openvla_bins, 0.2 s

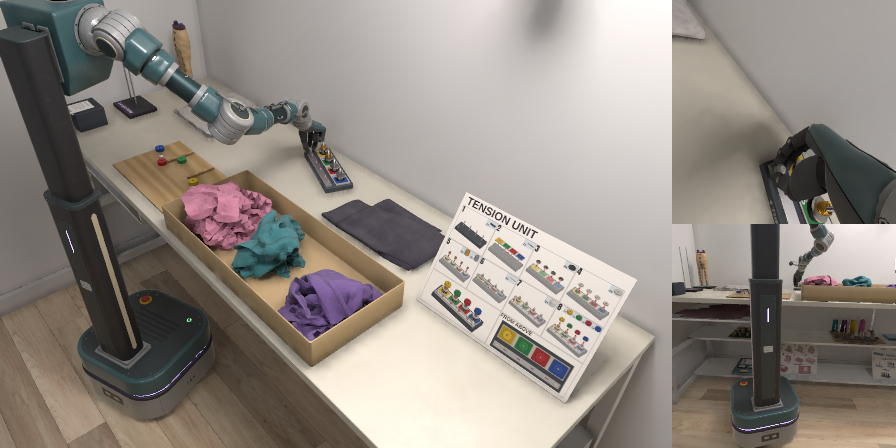R -92 -264 1984, 0 80 60, 48 -53 70, 5, tips 15 36 124, 24 56 125, 6 56 125, -10 43 56, -22 42 51. Base. Camera 1827, 0 -80 -60

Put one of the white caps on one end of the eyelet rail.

128 129 128 128 128 128 0 128 128 128 128 128 128 128 128 128 128 128 128 128 128 128 128 128 128
